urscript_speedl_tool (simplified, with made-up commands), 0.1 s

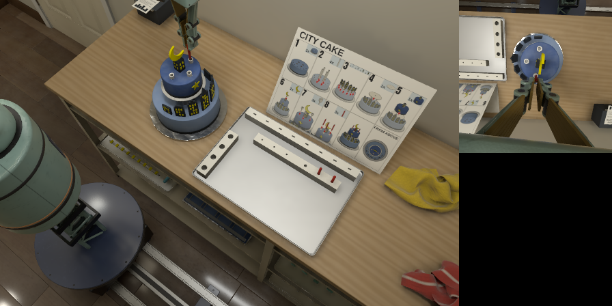R -133 756 773, 0 100 0, -74 0 67, 7. Base. Camera 1044, -2 88 47, 100 3 0

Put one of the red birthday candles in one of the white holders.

speedl(in_tool([-0.001, -0.001, 0.024, 0.00, 0.00, 0.00]), a=5)
rq_move(245)
set_base([0.000, 0.000, 0.00])
